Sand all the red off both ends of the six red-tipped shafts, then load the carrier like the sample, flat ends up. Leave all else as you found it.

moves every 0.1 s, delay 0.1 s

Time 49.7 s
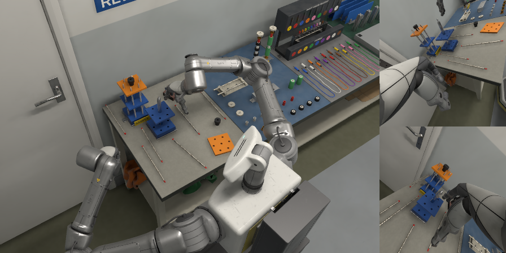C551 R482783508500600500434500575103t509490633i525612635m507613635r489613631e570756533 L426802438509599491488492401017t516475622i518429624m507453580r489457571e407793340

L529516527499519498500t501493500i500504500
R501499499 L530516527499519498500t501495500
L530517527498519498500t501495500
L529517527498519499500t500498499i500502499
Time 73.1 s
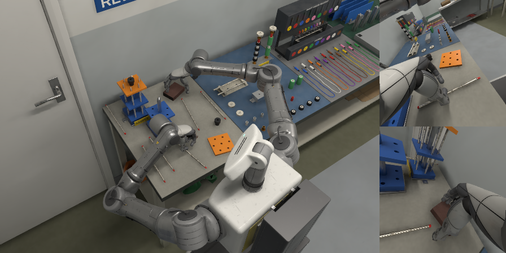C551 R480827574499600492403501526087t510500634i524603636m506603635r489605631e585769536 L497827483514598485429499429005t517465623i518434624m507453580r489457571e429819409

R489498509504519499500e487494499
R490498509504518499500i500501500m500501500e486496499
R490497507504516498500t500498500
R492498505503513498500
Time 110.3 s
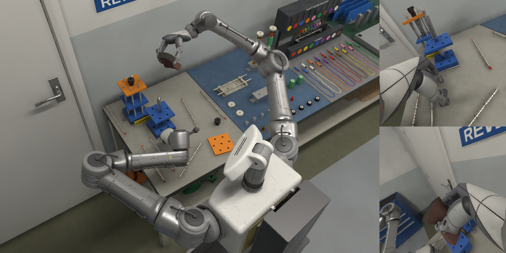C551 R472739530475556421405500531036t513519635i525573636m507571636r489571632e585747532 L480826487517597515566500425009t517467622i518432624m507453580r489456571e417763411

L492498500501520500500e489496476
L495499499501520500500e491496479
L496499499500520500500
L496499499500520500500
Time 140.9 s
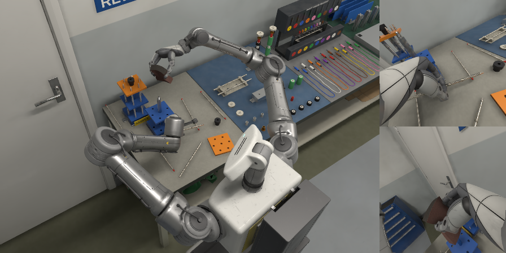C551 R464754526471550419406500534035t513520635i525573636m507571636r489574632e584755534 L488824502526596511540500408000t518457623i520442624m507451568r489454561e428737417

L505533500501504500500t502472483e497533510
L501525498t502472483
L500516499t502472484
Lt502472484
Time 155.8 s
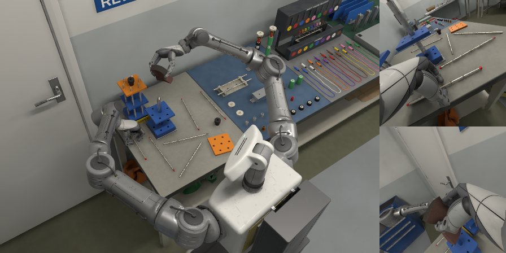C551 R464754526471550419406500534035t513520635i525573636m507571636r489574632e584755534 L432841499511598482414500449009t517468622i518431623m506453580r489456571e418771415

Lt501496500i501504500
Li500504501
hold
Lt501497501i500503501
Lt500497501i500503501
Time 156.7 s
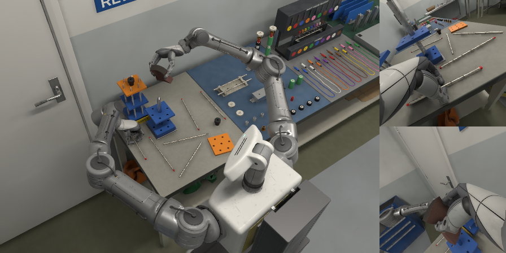C551 R464754526471550419406500534035t513520635i525573636m507571636r489574632e584755534 L432841499511598482414500448000t518461622i519437623m506453580r489456571e418771415

Lt501496501i500504501
Lt500496499i500503499
Lt500496498i500504498m500500499r500500499
Lt500495498i501505498m500500498r500500498
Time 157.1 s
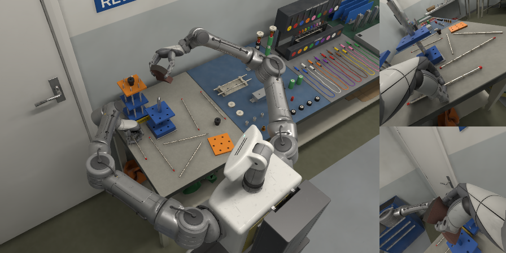C551 R464754526471550419406500534035t513520635i525573636m507571636r489574632e584755534 L432841499511598482414500448000t518458622i519439623m506453580r489456571e418771415

Lt500495499m500500497
hold
hold
R499492497505500498500 L500499498
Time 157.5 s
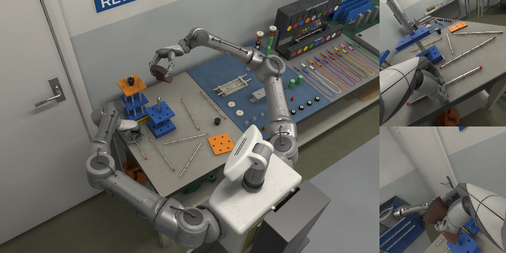C551 R464754526471550418406500534035t513520635i525573636m507571636r489574632e584755534 L432841499511598482414500448000t518458622i520440623m507453577r489456569e418771415

R498484494510500496500 L500494498e502496504
R497476490514499495500 L500485497
R497474488516499494500 L500474496r500500499
R497472488517499494500 L500462488502504501500t501494498i501506498m500500499
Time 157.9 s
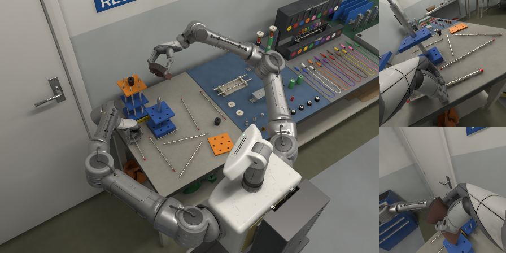C551 R463748524474562426406500533035t513520635i525573636m507571636r489574632e582749533 L432837498511598482414500448000t518458622i520440623m507453577r489456569e418769414

R497472488517500494500 L500454478504508502500t501493497i501506497m500500498r500500498e491473480
R497472488517500494500 L498452468506511502500t501492497i501507497r500499498
R496472488518500494500 L498453462507513502500t501491496i501508496m500500498
R496473488518499494500 L497455459507514502500t501490496i501509495
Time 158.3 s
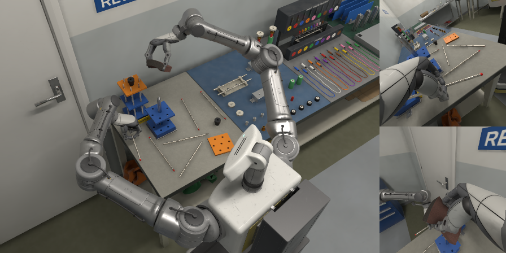C551 R462738521481580443406501533035t513520635i525573636m507571636r489574632e577736529 L432820489506599487409500459000t518458623i520440624m507453575r489456567e414759405

R496474488517499494500 L497455458507514502500t501490496i502510495r500500499e490478464
R497474489517499494500 L497455459507514502500t501489495e493477465
R497474489517500494500 L499454461507515502500t501488495i502511494e496479468
R497477490515500495500 L505451472508516501500t501487494i501512493e499483479
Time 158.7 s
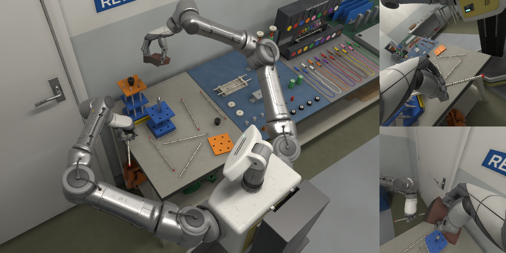C551 R461728518489593464405501532035t513520635i525573636m507571636r489574632e570725522 L430802473501600498403500477000t518457623i520440624m507453574r489455566e409749388

R498482491512500496500 L511449485508517500500t501487494i501513493m500500499e503484493
R500489496507500498500 L518451505508516500500t502486494i503514493r500500499e508484512
R502496499503500499500 L524454520508515500500t502485493i503514492
L528455528507515500500t502484493i503515492
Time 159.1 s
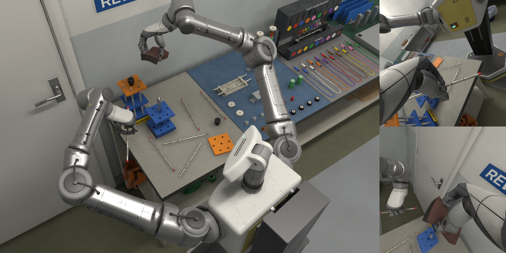C551 R459722515493597478405501532035t513520635i525573636m507571636r489574632e565717516 L435783470500599510400500500000t518457623i521441624m507453573r489455565e410741382

L527456528507515499500t502484492i500516490m500500499
L527456527508514499500t502483492i500517489r500500499e519487538
L526457526508514499500t502483492i502518489e522486537
R501499498 L523462523507512499500t502482491i502518488e523486534
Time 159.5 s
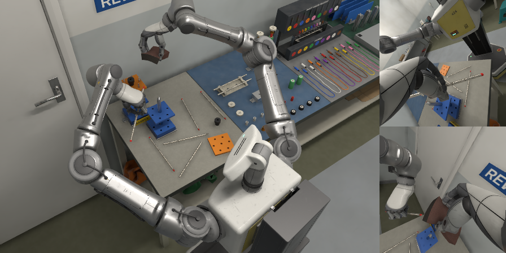C551 R460722516493597478405501532035t513520635i525573636m507571636r489574632e564717516 L445765483504598520402500520000t518457623i520441624m507453572r489455564e417736396

L519469519506510498500t503480490i504518488m500499499r500499499e520490529
L511482511t503479490i504519488
Lt503479489i504520487
L501499499500500500500t503478489m500500499
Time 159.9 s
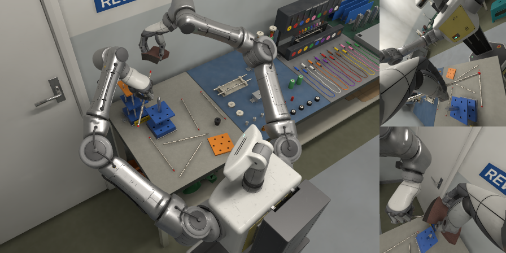C551 R460722516493597478405501532035t513520635i525573636m507571636r489574632e564717516 L452754490509596526405500531000t518457623i519441624m507452571r489454563e424731407

Lt503477488i505521486r500500499
Lt503477488m500500499
Lt503476487i505522485
Lt503475486m500500499
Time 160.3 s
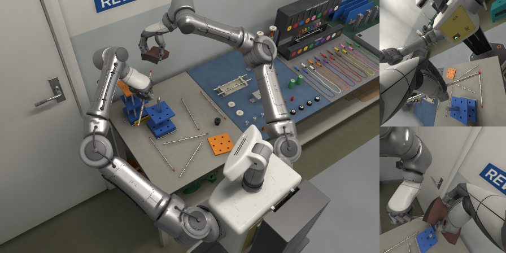C551 R460722516493597478405501532035t513520635i525573636m507571636r489574632e564717516 L452754490509596526405501532000t518457623i519441624m507452570r489454562e424731407

R501499499 Lt503474486i505523484
Lt503474485i505524483m500500499r499499499
Lt504473485
Lt504473484i506525482
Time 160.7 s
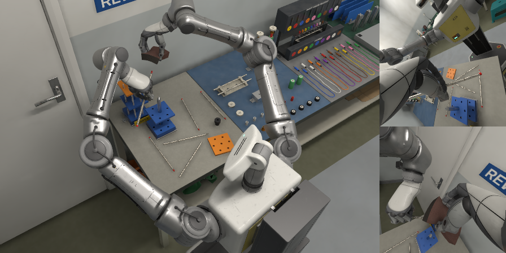C551 R460722516493597478405501532035t513520635i525573636m507571636r489574632e565717516 L452754490509596526405501532000t518457623i520441624m507452569r489454562e424731407

Lt504472484i506526481m500499499r500500499
Lt504471483
Lt504471483e500506505
Lt504471483m500500499e498513507
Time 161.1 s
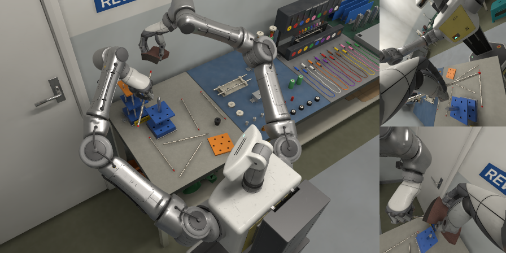C551 R460722516493597478405501532035t513520635i525573636m507571636r489574632e565717516 L452754490509596526405501532000t518457623i519441624m507451568r489454561e424731407

Lt504471483e497519510
L500499499t504471483e497521511
Lt504471483e499515508
Lt504471483
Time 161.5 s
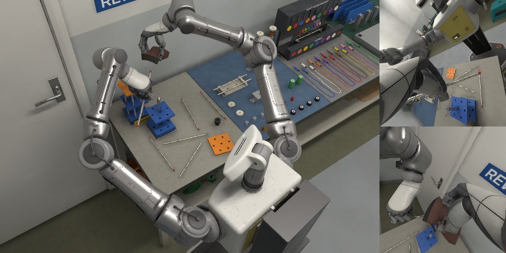C551 R460722516493597478405501532035t513520635i525573636m507571636r489574632e564717516 L452754490509596526405501531000t518457623i519441624m507451568r489454561e422738410

Lt504471483
Lt504471483
Lt504471483
R501500499 Lt504471483
R500509493503501499500 Lt504471483
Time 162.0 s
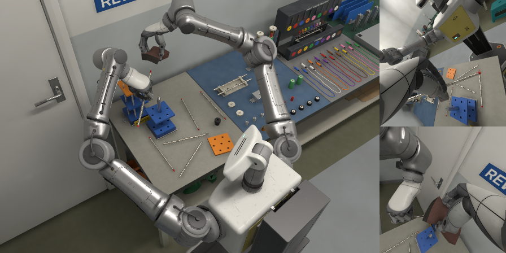C551 R460722516493597478405501532035t513520635i525573636m507571636r489574632e564717516 L452754490509596526405501531000t518457623i519441624m507451568r489454561e422738410

R499522485506503498500e505501502 Lt504471483
R498527484505502496500 Lt504471483
R498523489502499495500 Lt504471483
R489519498499497495500 Lt504471483
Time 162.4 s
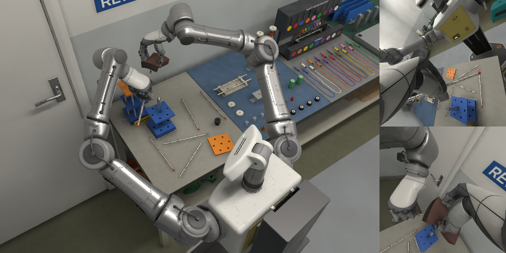C551 R459729512495599484406501535035t513520635i525573636m507571636r489574632e566717517 L452754490509596525405501532000t518457623i519441624m507451568r489454561e422738410

R478516505497497495500 Lt504471483i506526481
R487510503497498496500 Lt504471483
R510502495 Lt504471483
R530496489 Lt504471483
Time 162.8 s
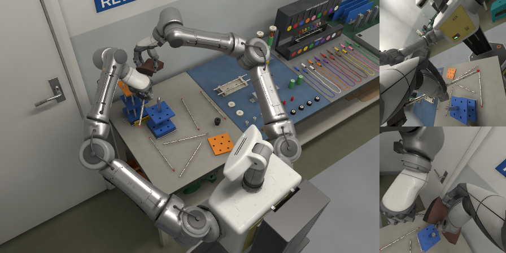C551 R454736513503598481405509531036t513520635i525573636m507571636r489574632e558720516 L451755490509596525405501531000t518458623i519442624m507451568r489454561e422738410

R536495487 Lt504471483
R517497494e511498502 Lt504471483
R489500503 Lt504472484
R470503508500499499500 Lt504472483
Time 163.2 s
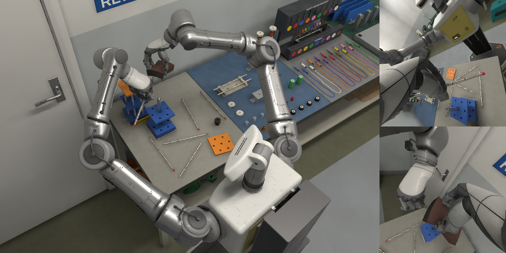C551 R465735509502598481405508531036t513520635i525573636m507571636r489574632e568719518 L453754490509596526405500532000t518457623i520441624m507451568r489454561e422738410

R466504509 Lt504472484
R486501503 Lt504472484
R514497495 Lt504472483
R533495490 Lt504472483
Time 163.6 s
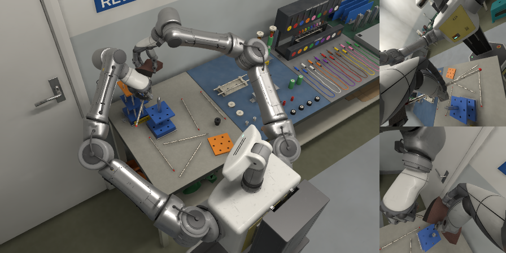C551 R453736512504598481405510530036t513520635i525573636m507571636r489574632e558720516 L451755490509596525405501531000t518457623i519441624m507451568r489454561e422738410

R536495489 Lt504472483
R515498495 Lt504472483
R488501503e487500496 Lt504472484
R470503508 Lt504472484
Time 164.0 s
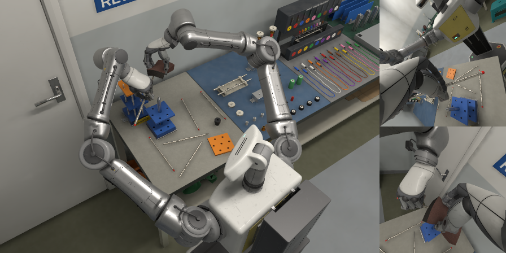C551 R465735509503598482405508531036t513520635i525573636m507572636r489574632e568720519 L453754490509596526405500532000t518457623i520441624m507451568r489454561e422738410

R467502509 Lt504472484
R487501503501501501500 Lt504472484
R514498494502502503500 Lt504472483
R533496489503504506500 Lt504472483
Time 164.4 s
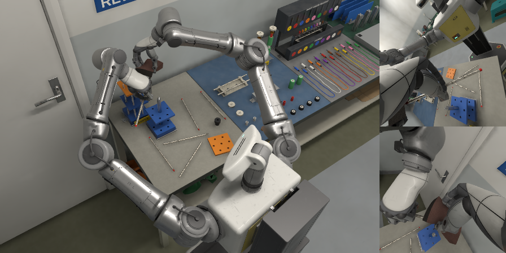C551 R454736512503598482405509531036t513520635i525573636m507571636r489574632e561720517 L451755490509596525405501531000t518457623i519441624m507451568r489454561e422738410

R537496487503505508500 Lt504472483
R518499494503505509500 Lt504472483
R491499503502505508500 Lt504472484
R472499510501504505500e483502498 Lt504472484
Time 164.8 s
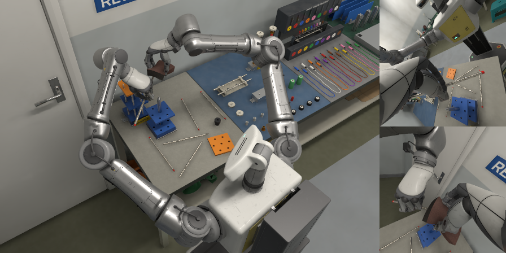C551 R465735509492599486407498537036t513520635i525573636m507572636r489574632e573720520 L453754490509596526405500532000t518457623i520441624m507451568r489454561e422738410

R468499512501502503500e475501496 Lt504472484
R487498504 Lt504472484
R513499493 Lt504472484
R530500487 Lt504472483
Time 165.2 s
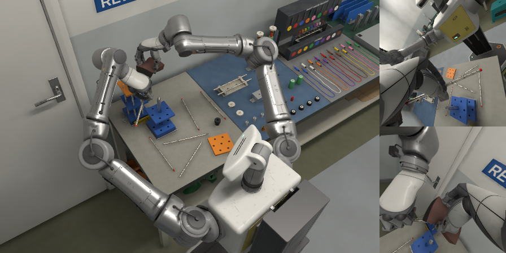C551 R455735513487598487409493540036t513520635i525573636m507571636r489574632e570720519 L451755490509596525405501531000t518457623i519441624m507451568r489454561e422738410

R533501486 Lt504472483
R515501493 Lt504472483
R490499504 Lt504472484
R471498511 Lt504472484
